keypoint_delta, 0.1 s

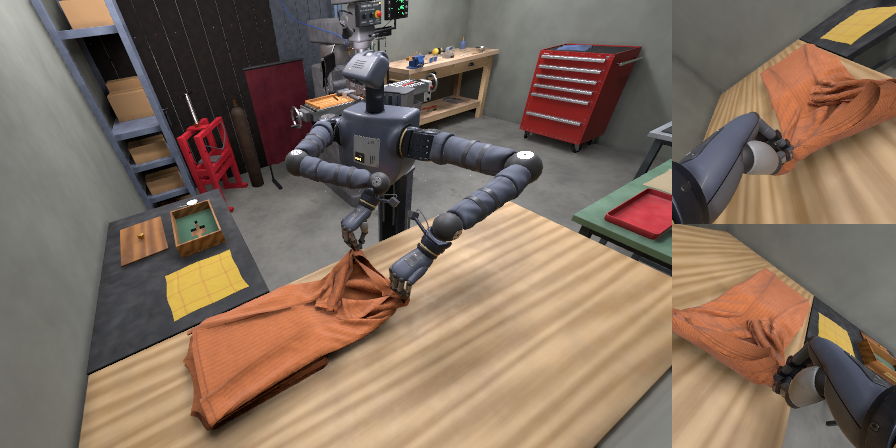R 5 664 768, -2 99 -15, -86 -10 -50, 0, tips 16 34 124, 21 48 125, 5 46 124, -13 47 122, -27 49 109. L 112 665 583, -14 99 6, 86 9 50, 0, tips 17 -47 123, 22 -55 127, 3 -47 125, -12 -47 121, -28 -49 109. Base. Camera 1576, -6 59 81, 100 10 0

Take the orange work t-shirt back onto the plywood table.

R507511502498501500498501501t505540478i496477488m500490494r500500500l500501500 L505511501499500499498500499t504465478i496530485m502510494r500500500l500499500 B500500500
